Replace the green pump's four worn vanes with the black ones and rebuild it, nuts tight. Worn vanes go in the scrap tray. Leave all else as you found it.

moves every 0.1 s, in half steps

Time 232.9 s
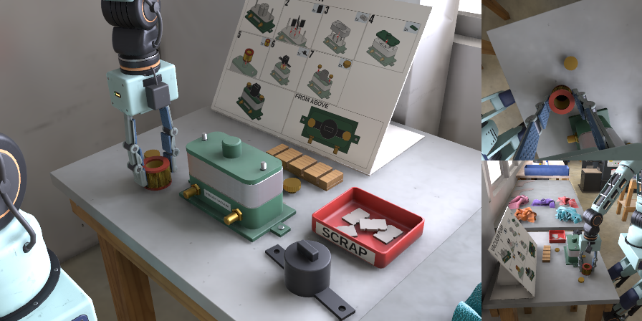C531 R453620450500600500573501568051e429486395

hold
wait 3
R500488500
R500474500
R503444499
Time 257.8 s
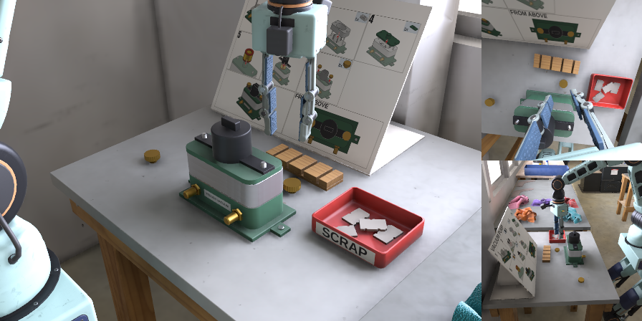C531 R511598438498600500589502455044e444489396

R511586505501520498500
R503580502e519522534
R500566500499502497500
R498546499
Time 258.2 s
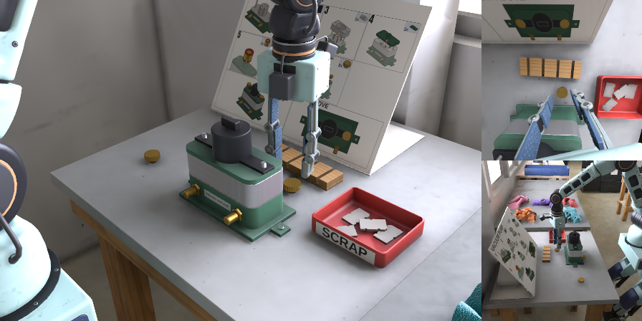C531 R512614439499600499586501449044e449495404

R498524499
R500510500
R500504500
hold
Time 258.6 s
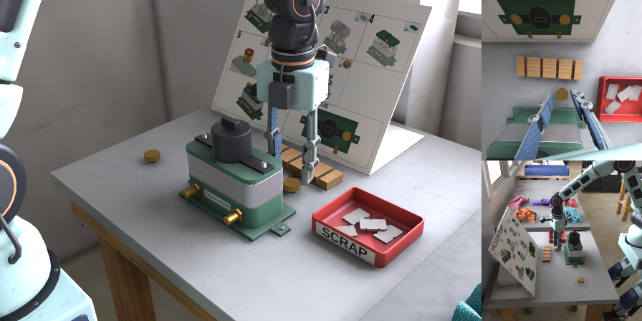C531 R512617438499600500586500449044e450496405

hold
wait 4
R502504501
R502508501501498498500
R502514501
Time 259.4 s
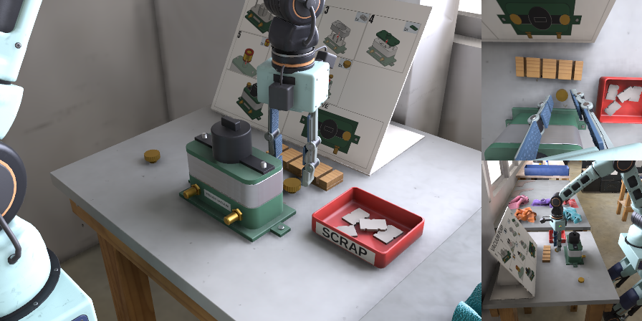C531 R513618439500600500587500450044e450496405

R500516500
R500514500
R500508500
hold
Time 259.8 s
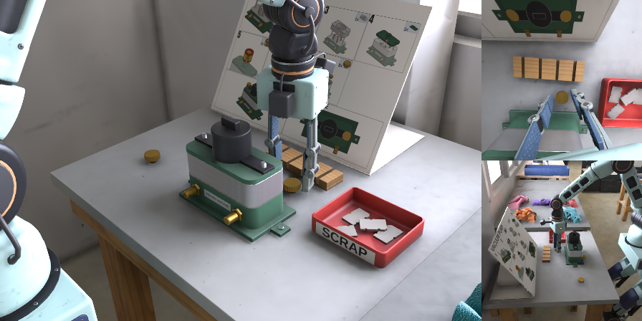C531 R513620439500600500587500450044e451497406

hold
R500500500500500500478
hold
hold
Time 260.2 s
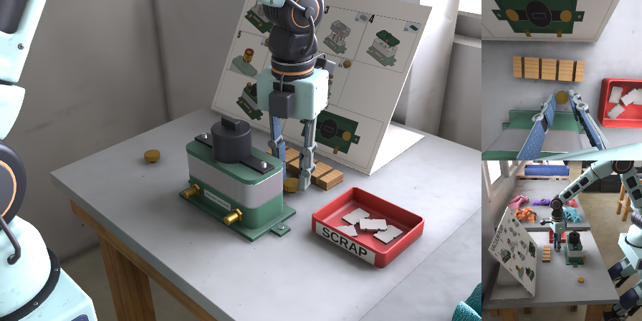C531 R513621439500600500587500450031e451497406

hold
hold
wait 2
R501500498500500500490
hold
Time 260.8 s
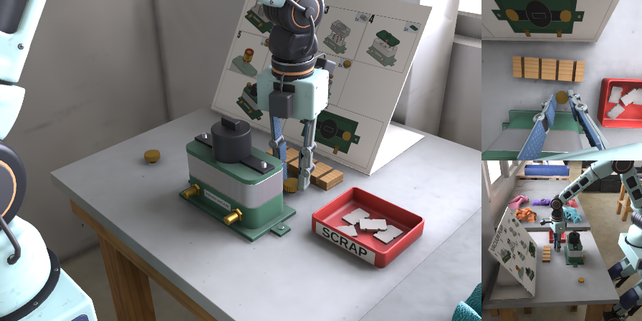C531 R513620439500600500587500450028e451497406

hold
hold
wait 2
R500492500
R500480500
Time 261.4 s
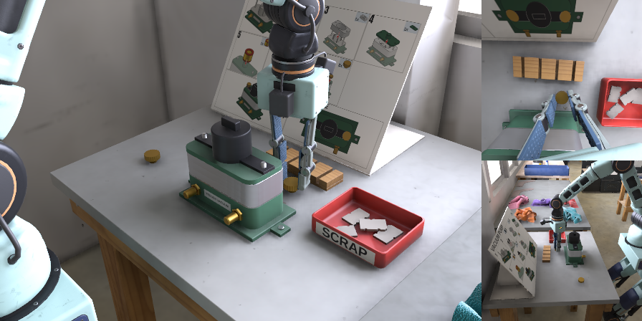C531 R513619439500600500587500450028e451497406

R498454499500496500500
R495428497500486500500
R492412487500464500500
R485410478499442502500
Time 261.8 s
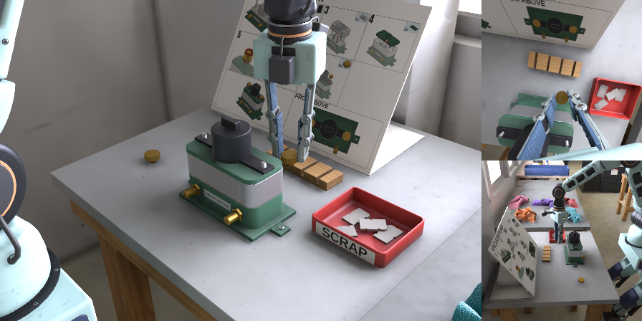C531 R511603437501600500595500468028e446491399

R482410469499420502500
R478418464499404502500
R476442460499398502500
R476466460499396502500
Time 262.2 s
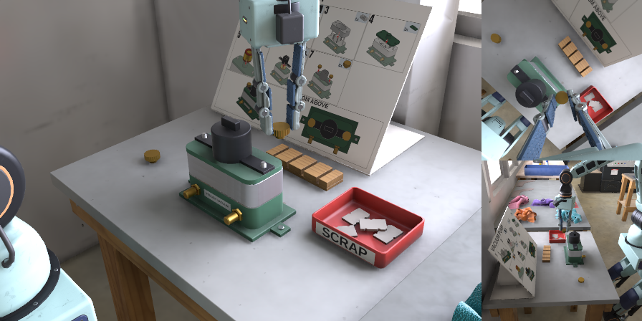C531 R506588429500600500592500539028e439485385

R476486460500398500500
R476498463500400500500
R480500465499408502500
R482502469499422502500
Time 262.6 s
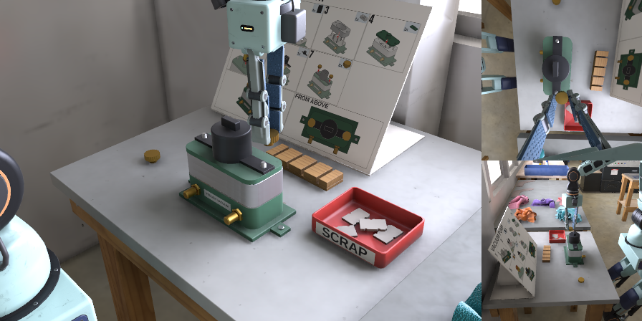C531 R502587420500600500543500590028e434482377

R485512478500444500500
R492520487500464500500
R498520496500482500500
R499516497
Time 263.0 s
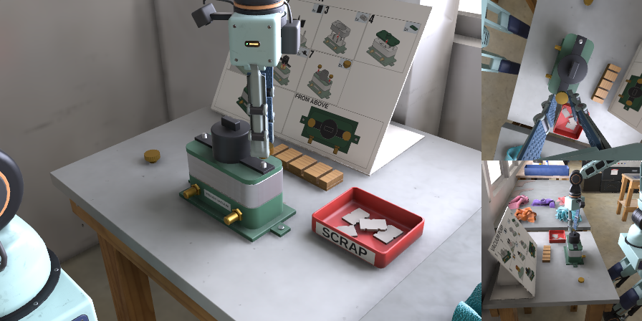C531 R500590418500600500521500598028e433482376

hold
R500502500
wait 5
R500500500
R498502499
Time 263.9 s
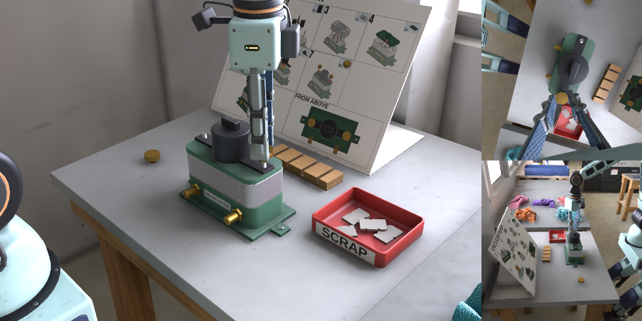C531 R500592418500600500521500598028e434482376

R498506499
R500510500
R500508500
R500506500
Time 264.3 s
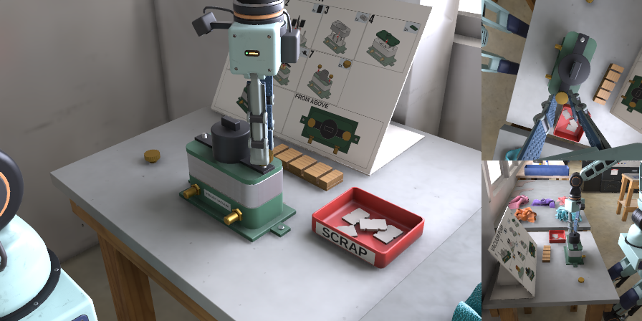C531 R500593418500600500521500598028e434482376

R499502502
hold
hold
R499502502500522500500
R499502502500548500500
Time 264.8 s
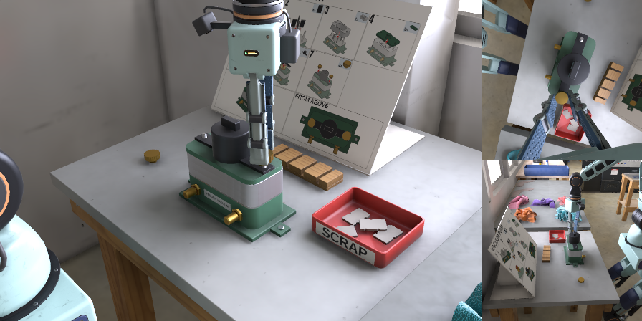C531 R500593418500600500523500597028e434482377

R499502502500580500500
R499502502500604500500
R499502502500614500500
R500502500500616500500
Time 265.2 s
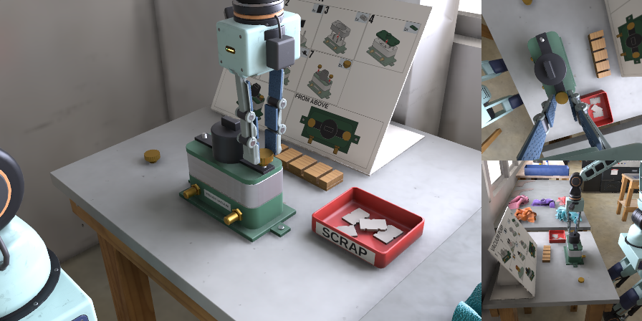C531 R500593418500600500584500554028e434482377

R498502499500618500500
R497502501500618500500
R497502501500616500500
R497502501500616500500
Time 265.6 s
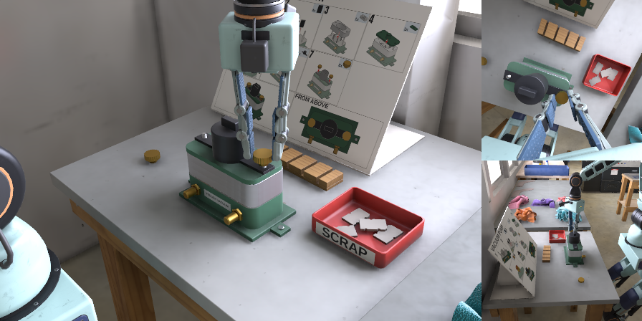C531 R500593418500600500595500469028e434482377

R496502499499618502500
R496502499499618502500
R496502499500616500500
R494502501500616500500e493500510
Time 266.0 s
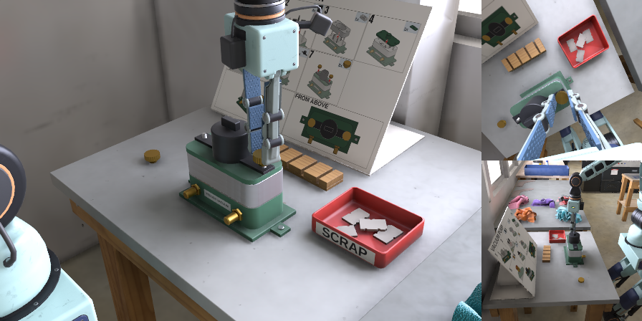C531 R501593418501600500535500406028e433482378

R494502501499616502500
R494502501499618502500
R494502501499620502500
R495502504501618503500
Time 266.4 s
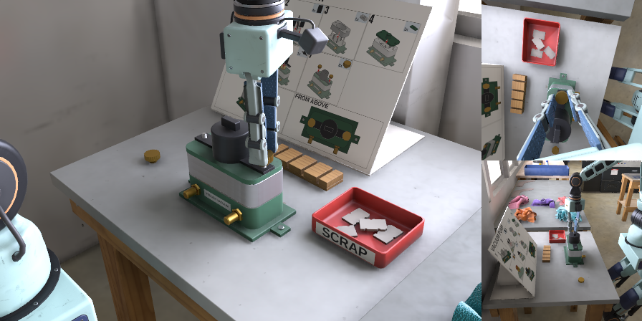C531 R501594418501600500450500414028e432482379

R495502504502616501500
R495502504500616500500
R495502504500616500500
R497502505502618501500
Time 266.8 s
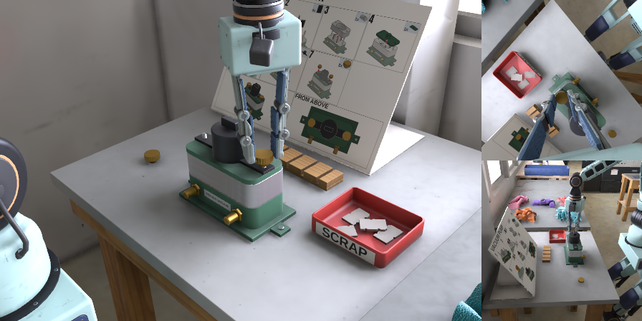C531 R500594417501600500404501474028e432482380

R497502505502618501500
R497500505500614500500
R498498503502590501500
R498496503502560501500
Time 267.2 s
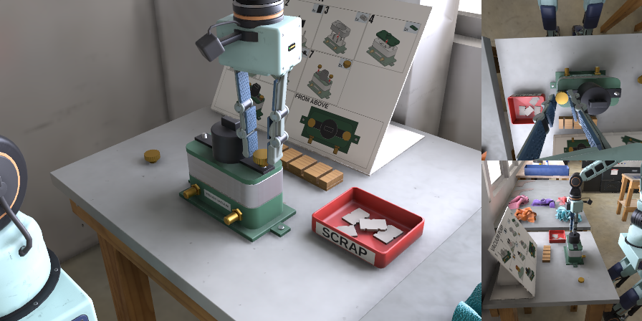C531 R500594417500600500420500561028e431482381

R499496504500532500500
hold
hold
R500500500500500500500
hold
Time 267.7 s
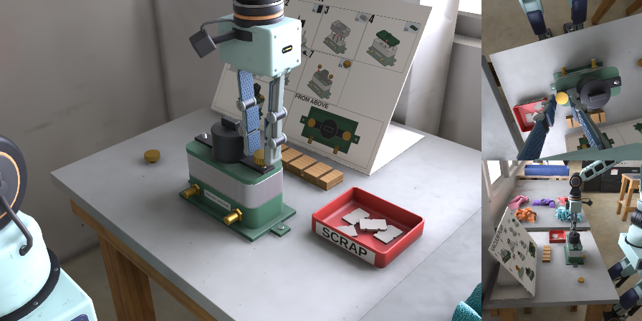C531 R500594417500600499430500572028e431483381

hold
hold
R499498502500476500510
R501498503502450501506
R501498503502422501500
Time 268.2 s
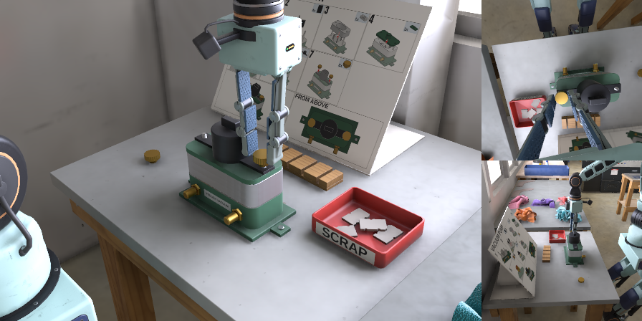C531 R500593418500600500418500558035e432482381

R500500500500398500500
R500500500501388498500
R500500500500388500500
R500500500500386500500
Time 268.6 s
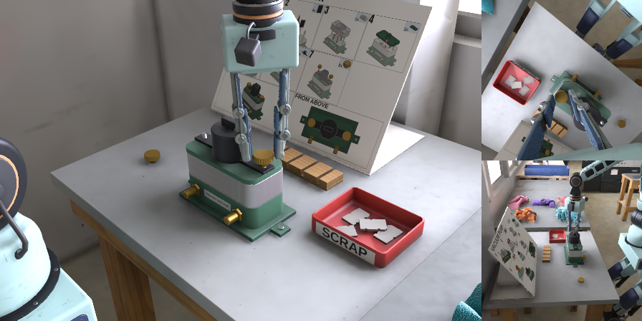C531 R500593418500600500402500482034e432482380

R500500500502384501500
R498500499502386501500
R500500500500386500500
R500500500500386500500
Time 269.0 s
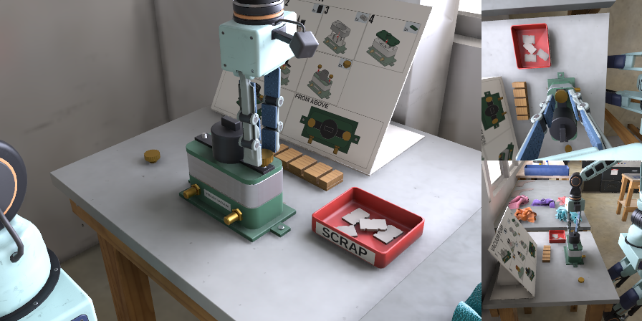C531 R500593418500600500452500413034e433482379

R500500500500388500500
R500500500500386500500
R500502500500386500500
R500502500500386500500
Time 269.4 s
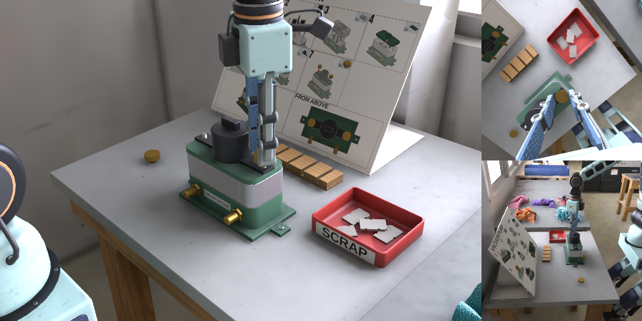C531 R500594418500600500535500406034e433482378

R500500500500388500500
R500500500500386500500
R501500498500384500500
R500500500500386500500
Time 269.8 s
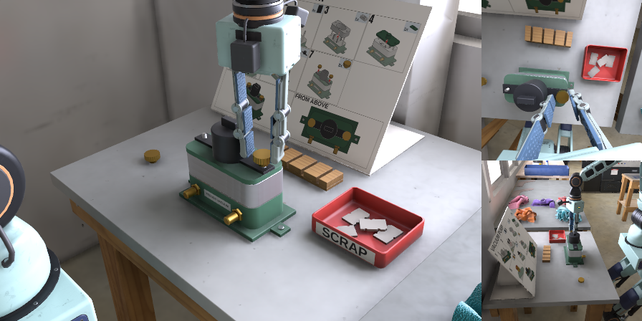C531 R500594418500600500594500465034e434482378

R500500500500386500500
R500500500500386500500
R500500500500386500500
R500502500500388500500
